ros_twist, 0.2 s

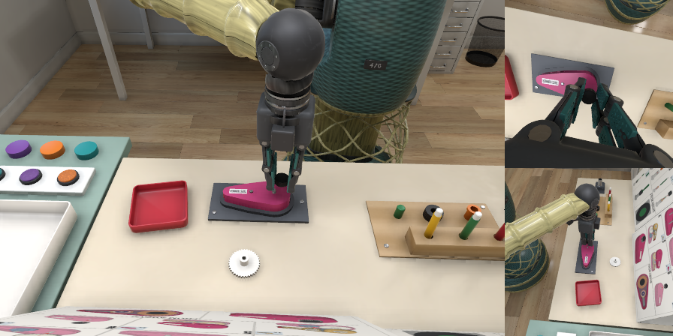R 728 -209 879, 0 1 -100, 0 100 1, 22. Camera 1164 -184 1311, -71 -12 -69, -17 99 -1

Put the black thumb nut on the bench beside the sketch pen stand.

twist: {linear: {x: -0.004, y: 0.083, z: 0.004}, angular: {x: 0.00, y: 0.00, z: -1.88}}
gripper: {position: 0.000}
